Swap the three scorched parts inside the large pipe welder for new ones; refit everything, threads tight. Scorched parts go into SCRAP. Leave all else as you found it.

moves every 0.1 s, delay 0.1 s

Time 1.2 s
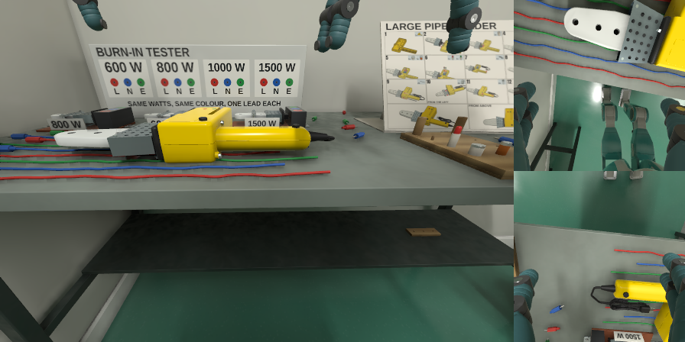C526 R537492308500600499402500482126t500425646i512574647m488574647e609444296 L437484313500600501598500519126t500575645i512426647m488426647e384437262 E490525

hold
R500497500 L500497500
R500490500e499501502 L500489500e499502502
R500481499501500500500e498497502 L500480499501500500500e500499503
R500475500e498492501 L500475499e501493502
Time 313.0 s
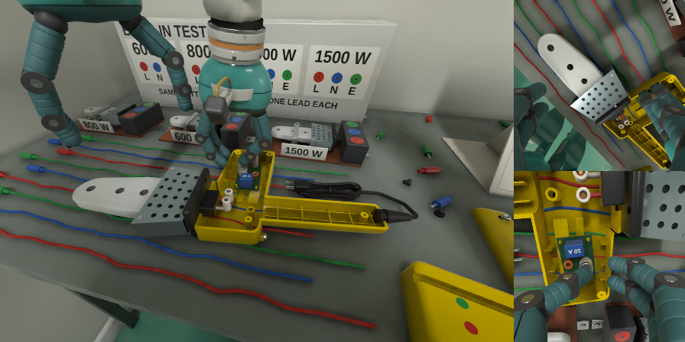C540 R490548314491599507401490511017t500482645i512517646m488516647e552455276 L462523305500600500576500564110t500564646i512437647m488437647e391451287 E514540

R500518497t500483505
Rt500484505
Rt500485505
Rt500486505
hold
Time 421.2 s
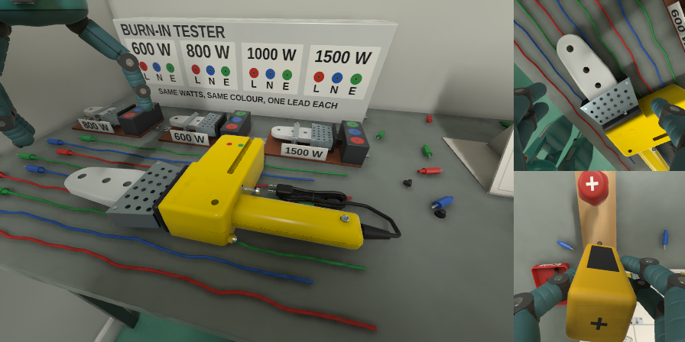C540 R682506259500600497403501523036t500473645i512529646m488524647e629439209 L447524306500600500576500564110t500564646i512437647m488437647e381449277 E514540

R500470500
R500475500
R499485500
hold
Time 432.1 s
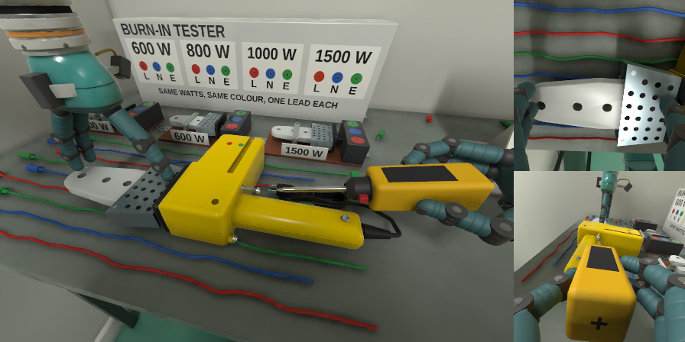C540 R547540289402515513510482598036t500473645i512528646m488524646e621473238 L448544306500600500598500479126t500574646i512426647m488426646e384458282 E514540

L498499500
L497499500
L497500499t500503499
L497500496
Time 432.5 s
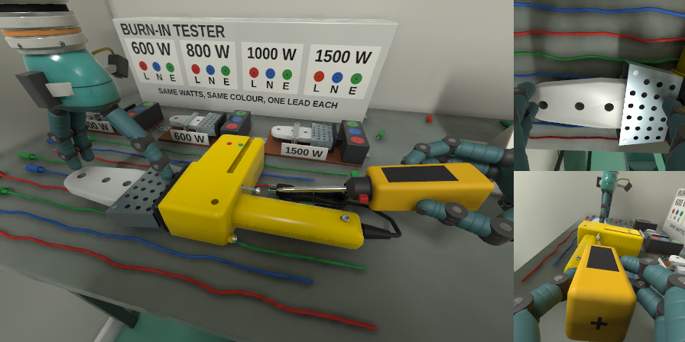C540 R547540289402515513510482598036t500473645i512528646m488524646e621473238 L447544306500600501598500479126t500578644i512426647m488426646e383458281 E514540

L497500494t500499501
L497500492t500498501
L498500492t500497501
L500500494
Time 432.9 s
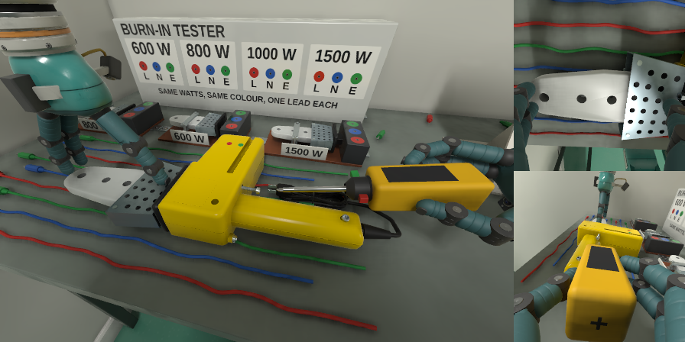C540 R547540289402515513510482598036t500473645i512528646m488524646e621473238 L446544303500600501598500479126t500576645i512426647m488426646e382458280 E514540

L502500497
L504500498
L504500499
hold
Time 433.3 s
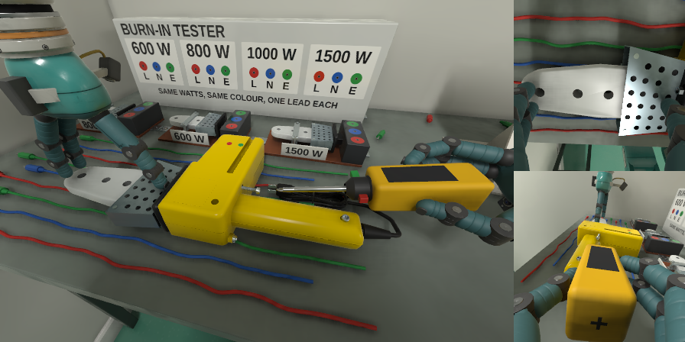C540 R547540289402515513510482598036t500473645i512528646m488524646e621473238 L448544302500600500598500479126t500575645i512426647m488426646e382458281 E514540

hold
L500500500
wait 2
L500500501
L500500502
L501500502
L501500502
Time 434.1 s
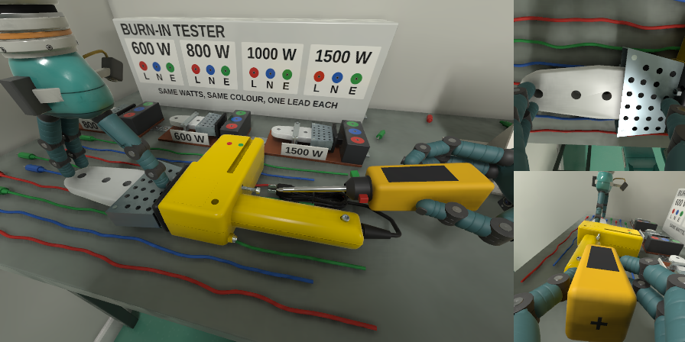C540 R547540289402515513510482598036t500473645i512528646m488524646e621473238 L448544303500600500598500479126t500575645i512426647m488426646e383458281 E514540

L500500502
L500500502
L500500502
L500500502
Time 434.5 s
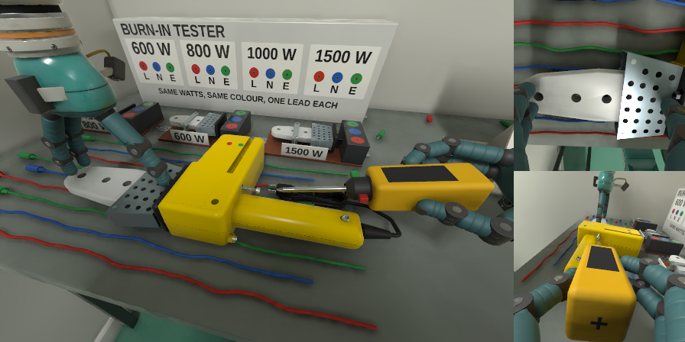C540 R547540289402515513510482598036t500473645i512528646m488524646e621473238 L448544304500600500598500479126t500575645i512426647m488426646e383458281 E514540

Rt500539482i500464484
hold
hold
L500500501
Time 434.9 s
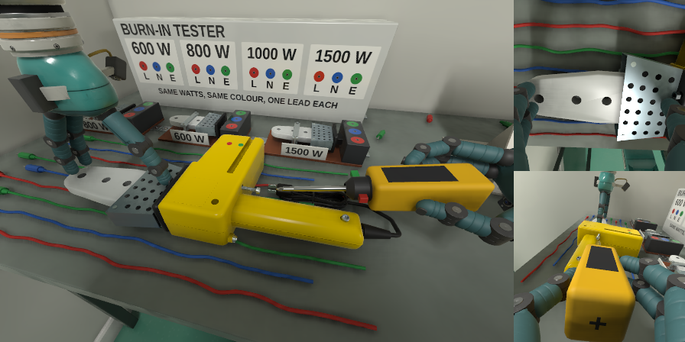C540 R547540289402515513510482598036t500472645i512528645m488523646e621473238 L448544304500600500598500479126t500575645i512426647m488426646e383458281 E514540

hold
L501499501
L501499501
L500500501
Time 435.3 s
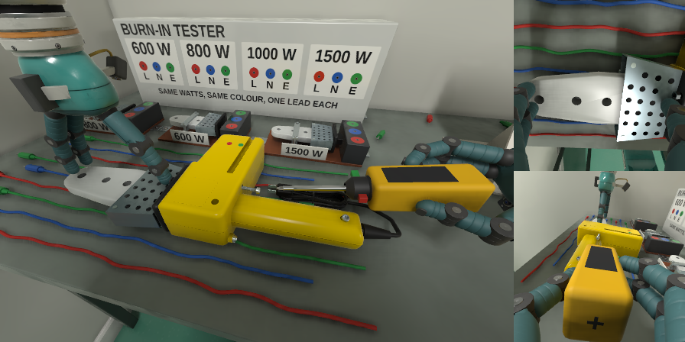C540 R547540289402515513510482598036t500472645i512528645m488523646e621473238 L448544305500600501598500479126t500575645i512426647m488426646e383458282 E514540

hold
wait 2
L499500499
L498499498
L498497498
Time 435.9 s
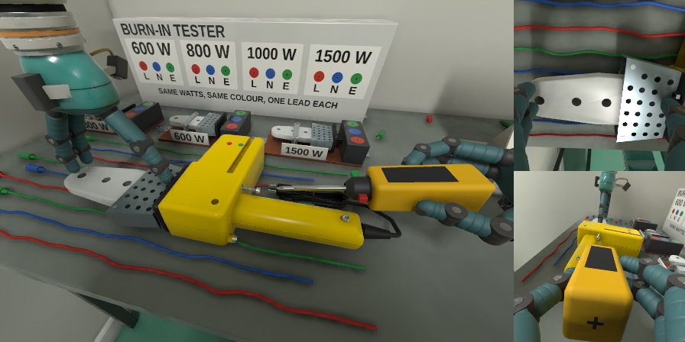C540 R547540289402515513510482598036t500472645i512528645m488523646e621473238 L448544305500600500598500479126t500575645i512426647m488426646e383458281 E514540

L498494499
L498490500
L499487500t500495500i500504500m500505500
L504484499500498500500t500488500i500512500m500513500
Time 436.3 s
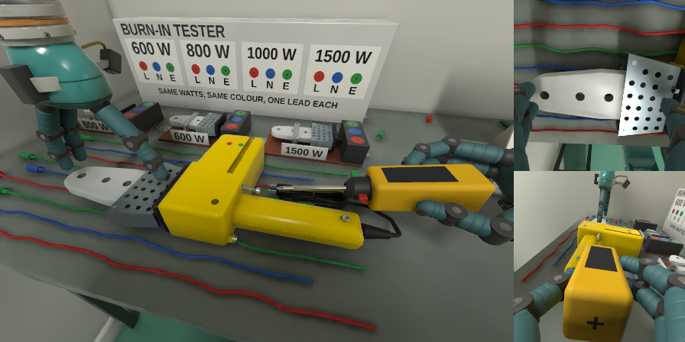C540 R547540289402515513510482598036t500472645i512528645m488523646e621473238 L447541304500600501598500479126t500575645i512426647m488426646e382456280 E514540

L510483498500495500500t500488500
L521485496500489500500t500490500i500511500m500511500
L531488494499484500500t500493500i500511500m500512500
L536488493499483500500t500494500i500511500m500512500e527498520
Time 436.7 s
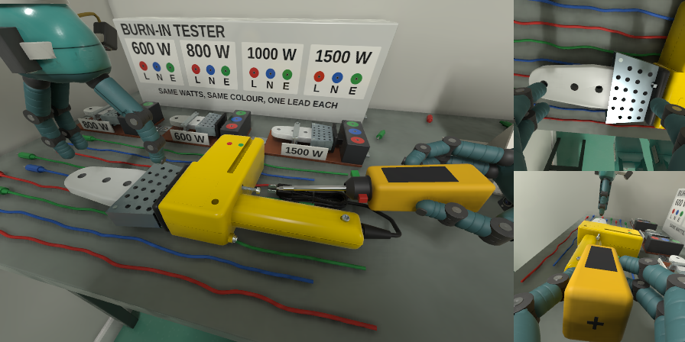C540 R547540289402515513510482598036t500472645i512528645m488523646e621474238 L454534303500600500600500491104t500561646i512439647m488440647e387455284 E514540

L536488492500482500500t500495500i500511500m500512500
L534490492500481500500t500494500i500510500m500505500
L531494492500481500500t500493500i500504500m500505500
L528496493500482500500t500492500i500504500
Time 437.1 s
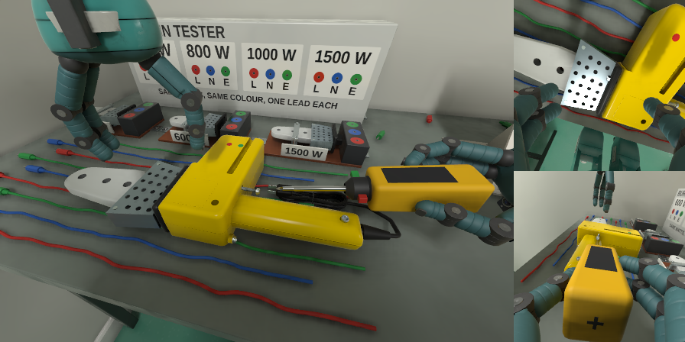C540 R547541289402515513510482598036t500472645i512528645m488523646e621474238 L469530300500600500598500519085t500555646i512452647m488452647e399455292 E514540

L526498493500482500500t500502500i500501500m500502500
L525499493500482500500t500499500i500505500m500505500
L525500493500481500500t500497500i500501500m500501500
L526500493500481500500t500494500
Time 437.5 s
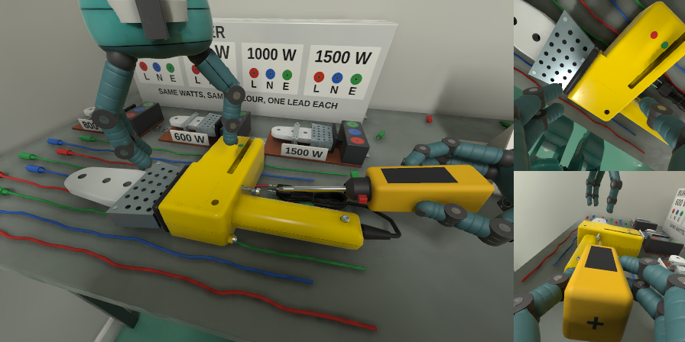C540 R547541289402515513510482598036t500472645i512528645m488523646e621474238 L482529296500600500587500549078t500551646i512456647m488456647e410457297 E514540

L526500494500482500500i500502500m500502500e527500508
L527500494500482500500i500500499m500499500
L527500494500482500500t500498500i500503500m500502500
L527500494500482500500t500499500i500499500m500498500
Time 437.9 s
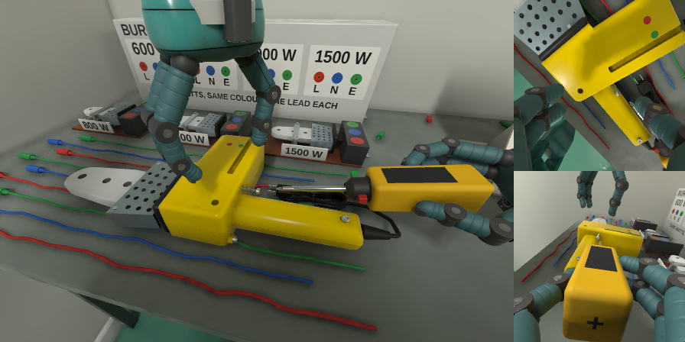C540 R547541289402515513510482598036t500472645i512528645m488523646e621474238 L494529294499600500571500571073t500546646i512456647m488456647e422457301 E514540

L528500495500481500500
L530500496500481500500
L533500496500482499500m500499500
L537500496500482499500
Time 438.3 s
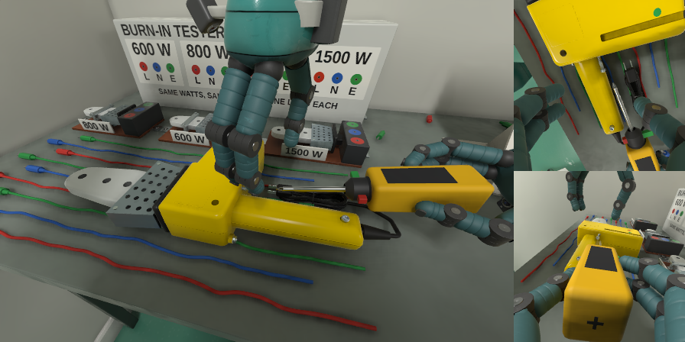C540 R547541289402515513510482598036t500472645i512528645m488523646e621474238 L506529292499600500551500586074t500546646i512456647m488455647e435459302 E514540

L541500496500482500500
L543500497500482500500
L541500498500483500500
L533500498500486500500
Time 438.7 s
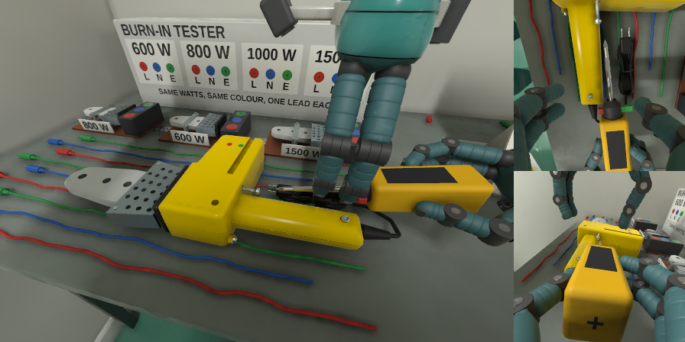C540 R547541289402515513510482598036t500472645i512528645m488523646e621474238 L526529291500600499522501598074t500546646i512456647m488455647e454461301 E514540

L523500499500490500500
L511500500501495499500
L503500500
hold
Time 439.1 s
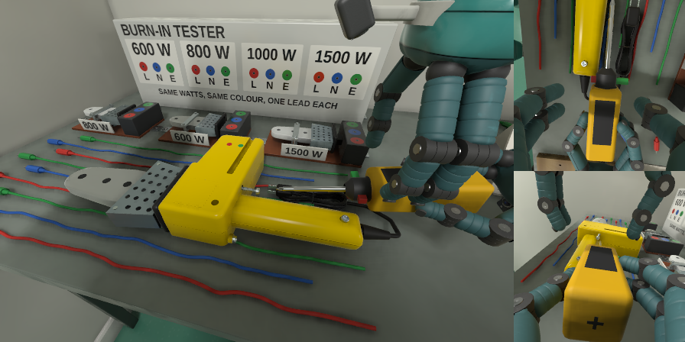C540 R547541289402515513510482598036t500472645i512528645m488523646e621474238 L533529291500600500513500599074t500546646i512456647m488455647e459461299 E514540

L500500500500500500500
hold
L499501500
L496509501500501500500
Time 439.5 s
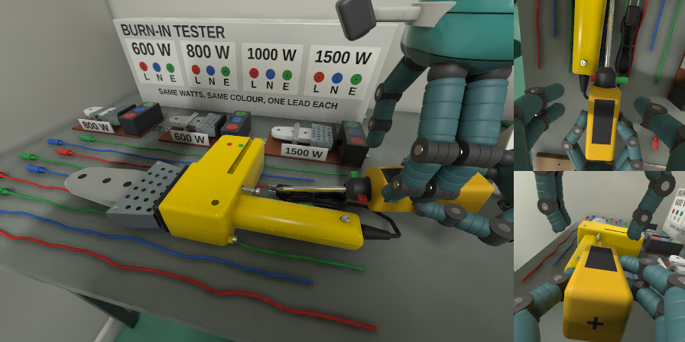C540 R547541289402515513510482598036t500472645i512528645m488523646e621474238 L533529291500600500513500599074t500546646i512456647m488455647e460461299 E514540

L492518503
Rt500540480m500467484 L491521504500502500500
L492519503
L495515500
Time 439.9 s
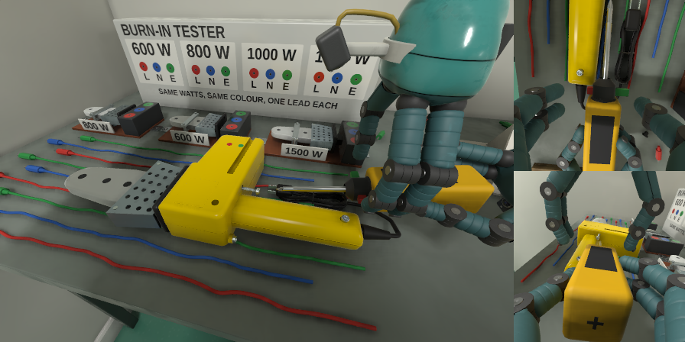C540 R547541289402515513510482598036t500472645i512528645m488523646e621474238 L529537292500600500515500599074t500546646i512456647m488455647e457466300 E514540

L498510497
L499504494
L499501492
L498500492
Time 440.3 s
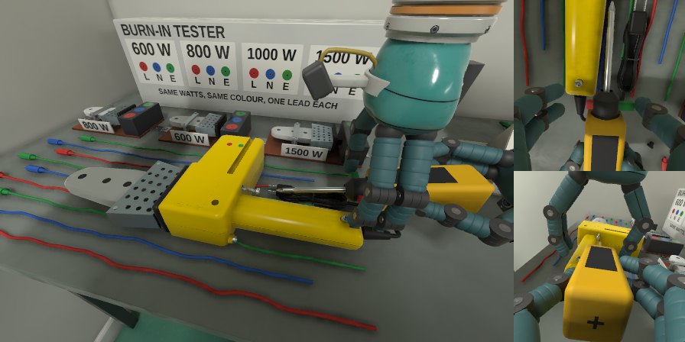C540 R547541289402515513510482598036t500472645i512528645m488523646e621474238 L529540291500600500515500599075t500547646i512456647m488455647e456467300 E514540

L499500491e501497500
R500499501501501500500 L499500491t500496499e501497500
R500499500 L499500492e500498500
hold
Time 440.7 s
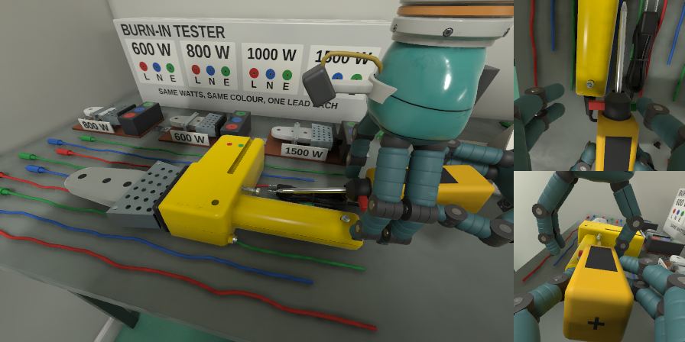C540 R547541289402515513510481598036t500472645i512527645m488523646e621474238 L528540287500600500515500599078t500550645i512456647m488455647e457466300 E514540

hold
Lt500493500
L500500498t500492501
L500500499
L501500503t500491501
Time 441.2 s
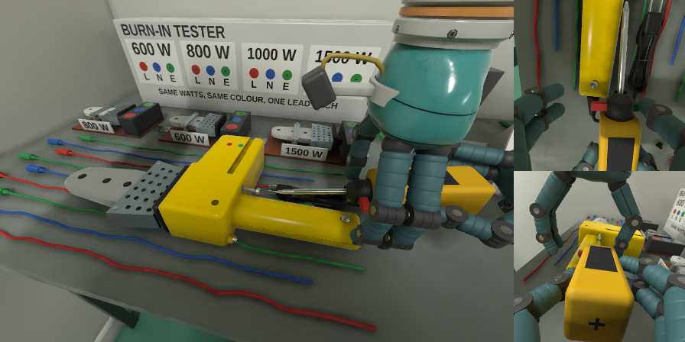C540 R547541289402515512509482598036t500472645i512527645m488523646e621474238 L528540287500600500515500599077t500549645i512456647m488455647e457466300 E514540

L502500508t500491500
L502500511t500492500
L502498511
L501489508
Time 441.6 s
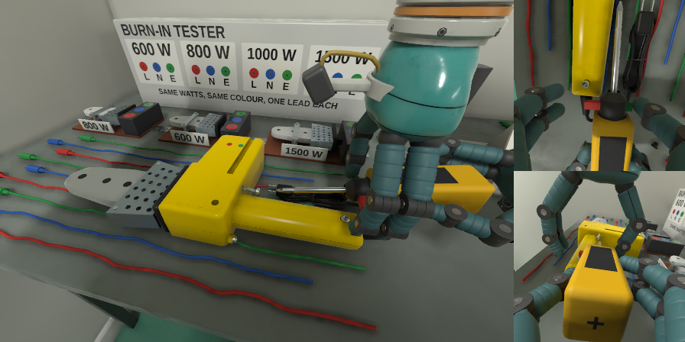C540 R547541289402515513510481598036t500472645i512527645m488523646e621474238 L529540291500600500515500599069t500541646i512456647m488455647e457466300 E514540

L500481505t500503500
L500478503t500505500
L500480502t500505500
L500488500
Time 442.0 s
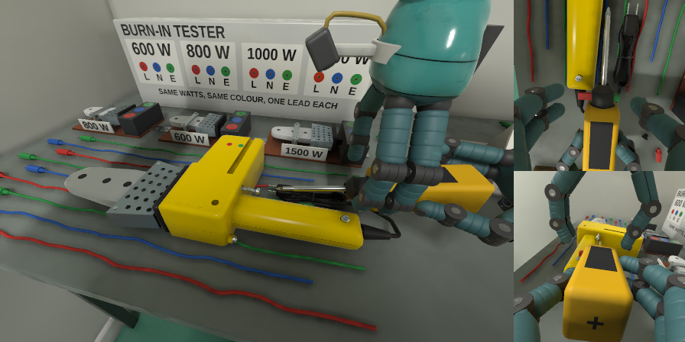C540 R547541289402515513511481598036t500472645i512527645m488523646e621474237 L529531293500600500515500599072t500544646i512456647m488455647e456461300 E514540

Lt500502500
L500499500
hold
hold
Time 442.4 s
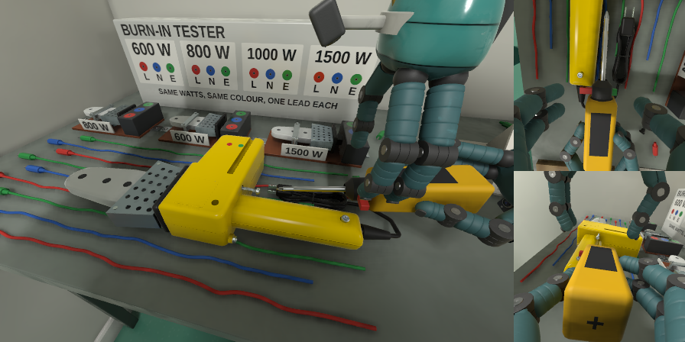C540 R547541289402515513511481598036t500472645i512527645m488523646e621474237 L529530293500600500515500599074t500546646i512456647m488455647e456461300 E514540

hold
L487500500500506500500t500509500i500491500m500491500
L473500500500511500500t500517500i500483500m500483500
L463500500500515500500t500524500i500476500m500476500
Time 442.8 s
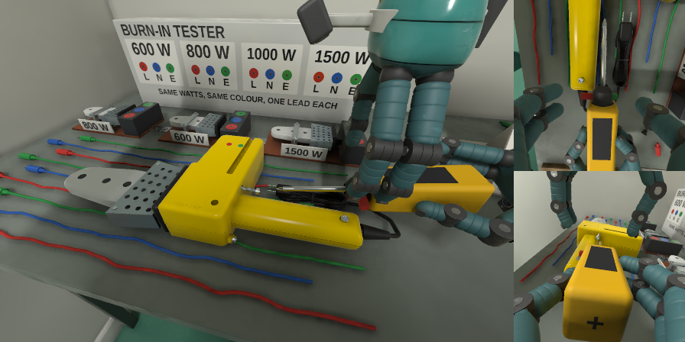C540 R547541289402515513511481598036t500472645i512527645m488523646e621474237 L523530293500600500523500597088t500553646i512448647m488448647e450460301 E514540

L457501500499518500500t500521500i500478500m500479500
L455500501499519500500i500485499m500486499
L456500502500519500500t500506499
L461500503500519500500
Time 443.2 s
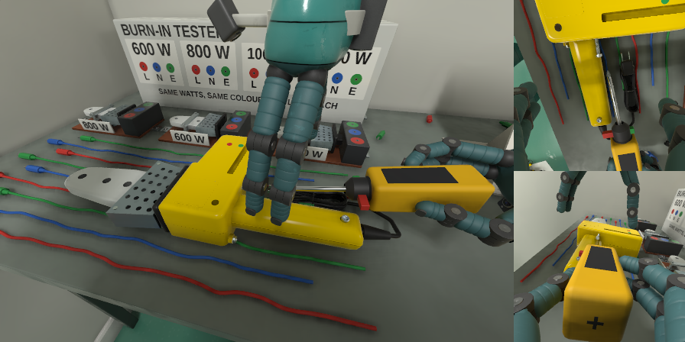C540 R547541289402515513511481598036t500472645i512527645m488523646e621474237 L502530293500600500553500585126t500574646i512426647m488427646e431459302 E514540

L466500505500519500500
L469500506500519500500
L470500506500519501500
L471500507500519501500
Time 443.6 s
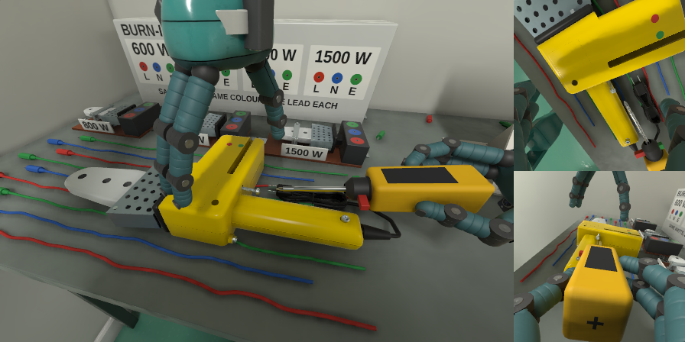C540 R547541289402515513511481598036t500472645i512527645m488523646e621474237 L489530295500600500573500569126t500575645i512426647m488426646e416458299 E514540

L472500508500519500500e473493491
L473500508500519500500
L473500508500519500500
L473501509500519500500
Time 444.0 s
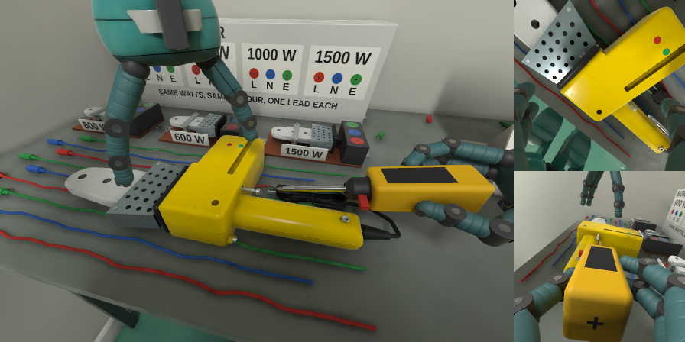C540 R547541289402515513511481598036t500472645i512527645m488523646e621474237 L477530298500600500589500545126t500575645i512426647m488426646e405456295 E514540

L474500509500519500500
L475501509500519500500
L474504510500519500500
L470508510500519500500
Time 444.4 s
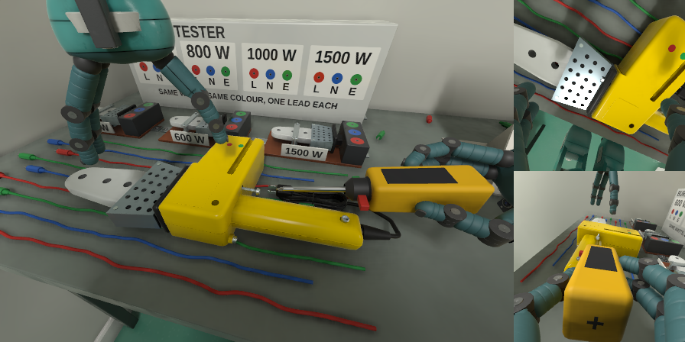C540 R547541289402515513511481598036t500472645i512527645m488523646e621474237 L464531303500600500599500514126t500575645i512426647m488426646e394455289 E514540

L466511509500519500500
L465514508500519500500
L468514508500518500500
L475511507500515500500
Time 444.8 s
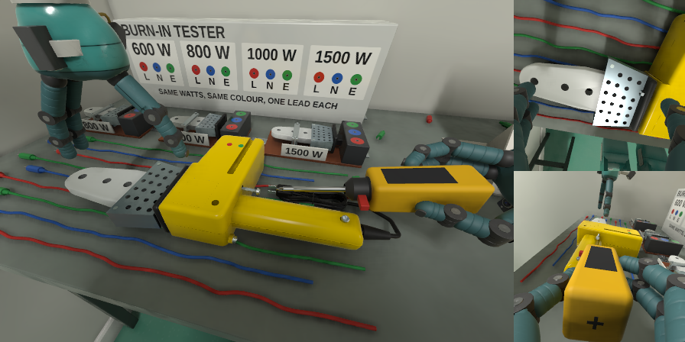C540 R547541289402515513511481598036t500472645i512527645m488523646e621474237 L449537306500600499599500486126t500575645i512426647m488426646e384456282 E514540

L483507505501511500500
L491504502
L497501500
hold
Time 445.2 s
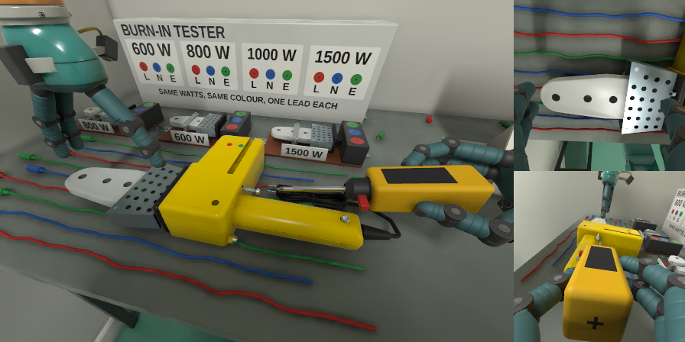C540 R547541289402515513511481598036t500472645i512527645m488523646e621474237 L446539307500600500598500479126t500575645i512426647m488426646e381456279 E514540

hold
R496500500499499501500 L503505500e504499504
R492501500 L505509500
R490502501500498501500 L504510500499501500500
R491500501500498501500 L503509500
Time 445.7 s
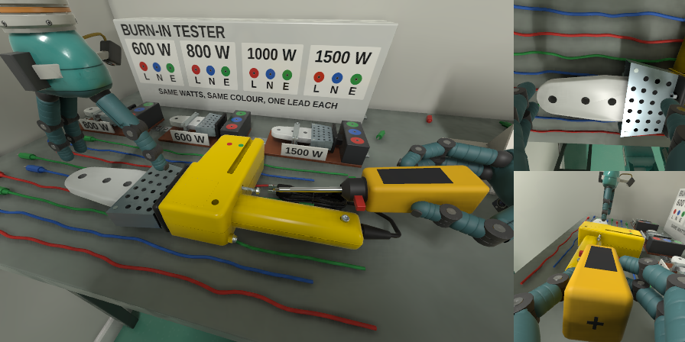C540 R544541289402514512509482598036t500472645i512527645m488523646e620475239 L447542307500600500598500479126t500575645i512426647m488426646e383457281 E514540

R494500500 L502508500500500500500
L501506500
L502504499
L503502499
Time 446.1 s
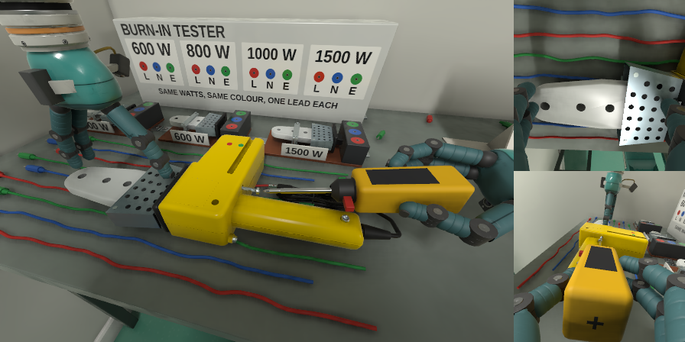C540 R543541289402514511508482598036t500472645i512527645m488523646e619475240 L448544307500600499598500479126t500575645i512426647m488426646e384458282 E514540

hold
hold
hold
R500500499 Lt500501500
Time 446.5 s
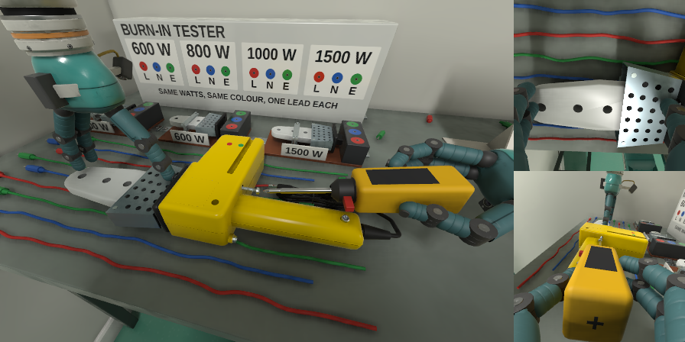C540 R543541289402514511508482598036t500472645i512527645m488523646e619475240 L448545307500600499598500479126t500574645i512426647m488426646e384459282 E514540

hold
R500500499
hold
hold
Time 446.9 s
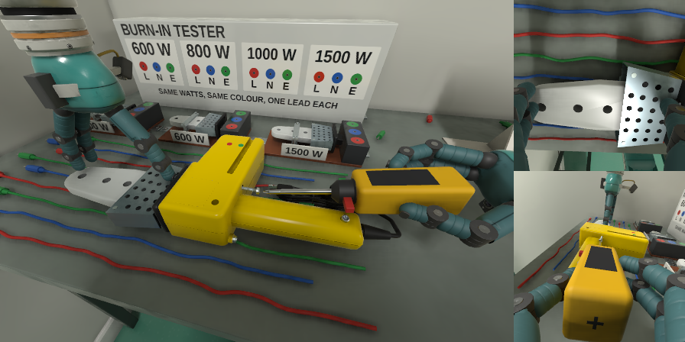C540 R543541289402514511508482598036t500472645i512527645m488523646e619475240 L448545307500600500598500479126t500575646i512426647m488426646e384459282 E514540

Lt500502499
Ri500465484m500468485
R499499501
R498499501
R497499501
R497499501
R496500501
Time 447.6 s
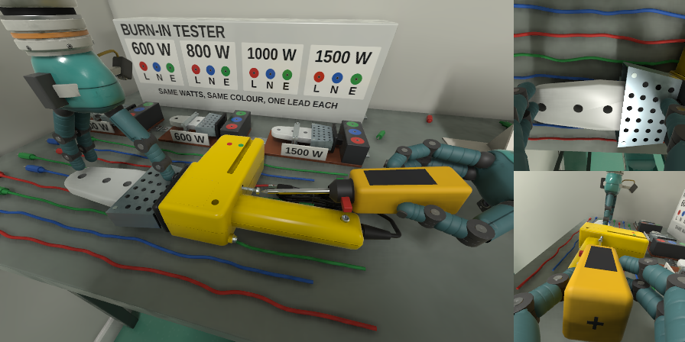C540 R542541289402514511508482598036t500472645i512527645m488523646e619475240 L448545307500600500598500479126t500575646i512426647m488426646e384459282 E514540

R495500501
R494500501
R493499501 Lt500502499
R493499501
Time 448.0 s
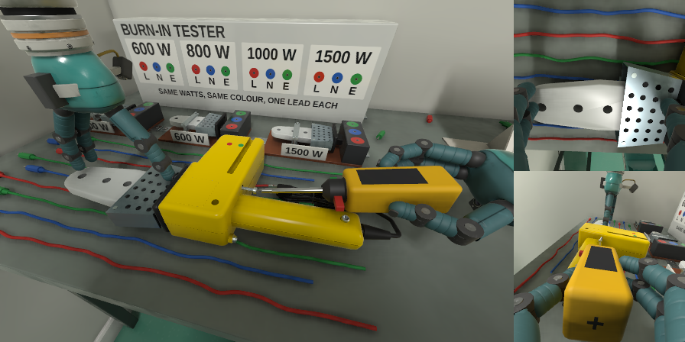C540 R539542290402514511508483598036t500472645i512527645m488523646e618476241 L448545307500600500598500479126t500575646i512426647m488426646e384459282 E514540

R494499502
R496499502 Lt500503499
R496499501
R495500501
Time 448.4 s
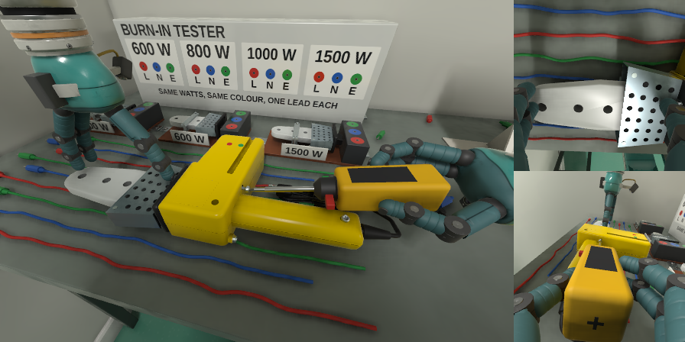C540 R538541290402514511508482598036t500472645i512527645m488523646e618476242 L448544307500600500598500479126t500574646i512426647m488426646e384459282 E514540

R495500501
Lt500506498
hold
Lt500508497
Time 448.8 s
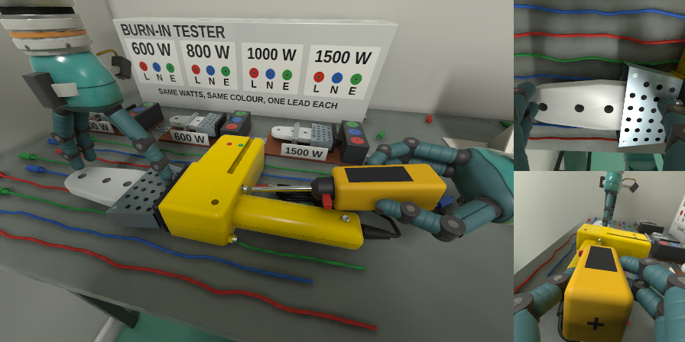C540 R537542291402514511508483598036t500472645i512527645m488523646e618476242 L448544307500600500598500479126t500572647i512426647m488426646e384458282 E514540

hold
R497499500 Lt500509496
Lt500506496
hold
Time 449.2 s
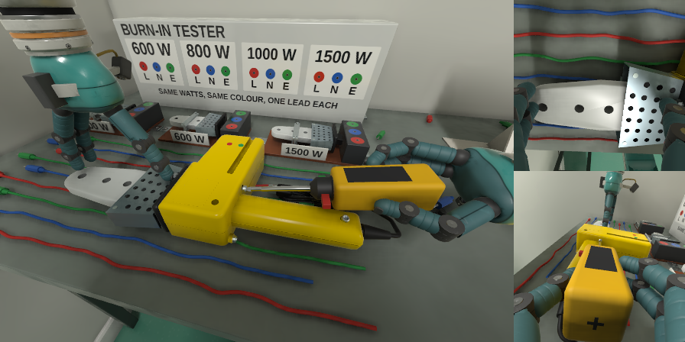C540 R537542291402514511508483598036t500472645i512527645m488523646e618476242 L448544307500600500598500479126t500574647i512426647m488426646e384458282 E514540

Lt500507496
hold
hold
hold
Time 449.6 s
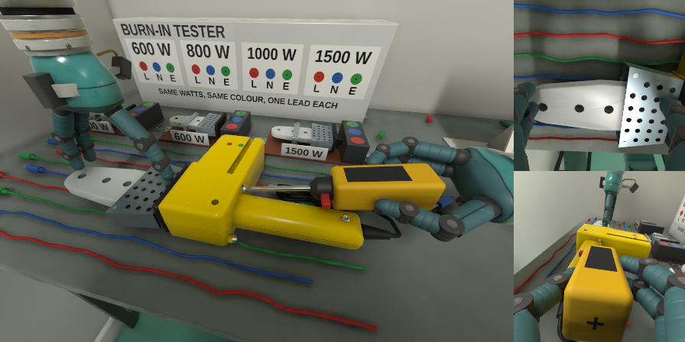C540 R536541291402514511508482598036t500472645i512527645m488523646e618476242 L448544307500600500598500479126t500574645i512426647m488426646e384459282 E514540

hold
Lt500508497
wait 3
R497500500 L502499499
hold
L502498499
